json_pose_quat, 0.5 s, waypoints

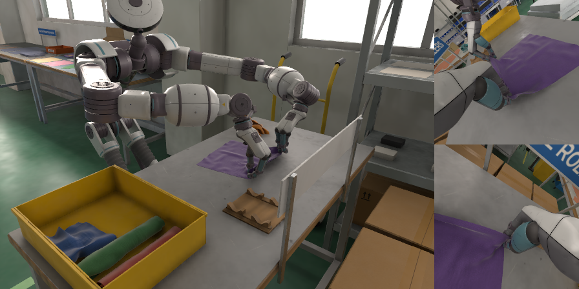R 857 -86 888, -21 2 -98, 97 -12 -21, 0, tips 18 54 153, 31 64 155, 4 64 157. L 854 156 888, -1 0 -100, 2 100 0, 0, tips 20 -51 153, 29 -65 156, 6 -57 152. Base. Camera 1385 -961 1465, -56 71 -42, 78 62 1
{"right": {"position": [0.857, -0.086, 0.888], "rotation": [0.078, -0.746, -0.657, 0.073], "gripper": 0.000, "thumb": [0.018, 0.054, 0.153], "index": [0.031, 0.064, 0.155], "middle": [0.004, 0.064, 0.157]}, "left": {"position": [0.854, 0.156, 0.888], "rotation": [0.006, -0.010, -1.000, 0.000], "gripper": 0.000, "thumb": [0.020, -0.051, 0.153], "index": [0.029, -0.065, 0.156], "middle": [0.006, -0.057, 0.152]}, "base": [0.000, 0.000, 0.000]}

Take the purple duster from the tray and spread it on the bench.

{"right": {"position": [0.863, -0.087, 0.885], "rotation": [0.078, -0.751, -0.652, 0.073], "thumb": [0.025, 0.082, 0.140], "index": [0.029, 0.046, 0.146], "middle": [0.006, 0.051, 0.150]}, "left": {"position": [0.860, 0.157, 0.886], "rotation": [0.002, 0.001, -1.000, 0.000], "thumb": [0.025, -0.080, 0.140], "index": [0.028, -0.041, 0.146], "middle": [0.007, -0.051, 0.149]}}
